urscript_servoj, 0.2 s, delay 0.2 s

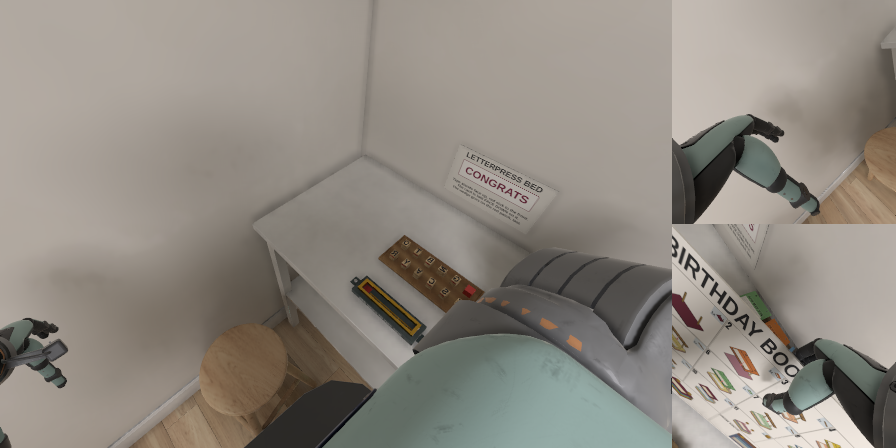R joints -41 20 95 96 92 -129 37, -188 -631 1036, -9 38 -92, 21 -90 -39, 30, tips 13 17 105, 18 59 105, 4 60 105. L joints 18 7 -7 117 42 -119 54, 453 186 1041, 0 0 -100, -100 0 0, 81, tips 13 10 103, 18 -89 104, 3 -90 105. Torso joints 402. Base. Head -40 49. Camera 54 -52 1531, 50 -42 -76, -64 -77 1
servoj([-0.7079, 0.3499, 1.6514, 1.6757, 1.5974, -2.2569, 0.6503]) # right
rq_move(161) # right
set_thumb([0.013, 0.017, 0.105]) # right
set_index([0.018, 0.059, 0.105]) # right
set_middle([0.004, 0.060, 0.105]) # right
servoj([0.3152, 0.1162, -0.1139, 2.0413, 0.7300, -2.0780, 0.9356]) # left
rq_move(0) # left
set_thumb([0.013, 0.010, 0.103]) # left
set_index([0.018, -0.089, 0.104]) # left
set_middle([0.003, -0.090, 0.105]) # left
set_torso([0.402])
set_base([0.000, 0.000, 0.0000])
set_head([-0.6983, 0.8501])

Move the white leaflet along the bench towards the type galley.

rq_move(203) # right
set_thumb([0.013, 0.025, 0.105]) # right
set_index([0.018, 0.053, 0.105]) # right
set_middle([0.004, 0.052, 0.105]) # right
set_base([0.000, 0.000, -0.0002])
set_head([-0.6972, 0.8506])
